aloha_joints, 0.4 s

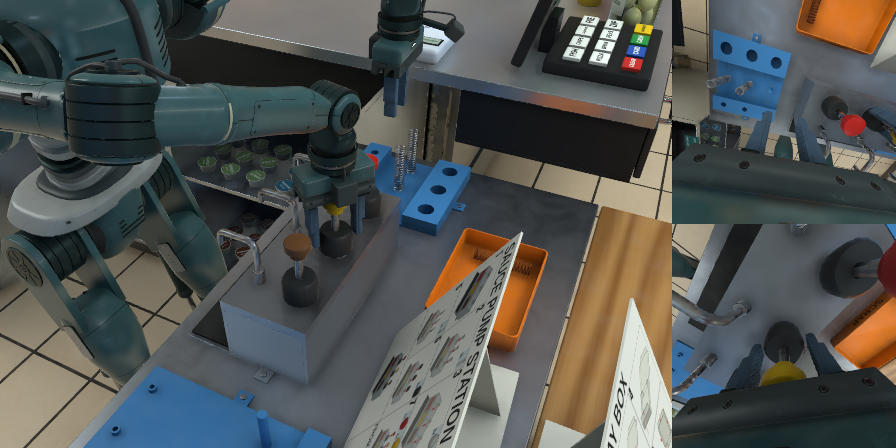R joints 101 8 -113 87 -78 70 112, 455 10 960, 2 -1 -100, 61 79 0, 60. L joints 108 53 -104 104 101 -88 -128, 451 243 1061, 0 -1 -100, 3 -100 1, 34. Torso joints 439. Base. Camera 790 -630 1567, -36 69 -63, 89 45 -1
[1.891, 0.918, -1.808, 1.822, 1.771, -1.539, -2.229, 0.31, 1.770, 0.140, -1.974, 1.514, -1.360, 1.223, 1.958, 0.54, 0.439, 0.000, 0.000, 0.000]

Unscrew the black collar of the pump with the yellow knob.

[1.891, 0.918, -1.808, 1.822, 1.770, -1.538, -2.229, 0.31, 1.812, 0.120, -2.030, 1.512, -1.304, 1.178, 2.607, 0.38, 0.439, 0.000, 0.000, 0.000]
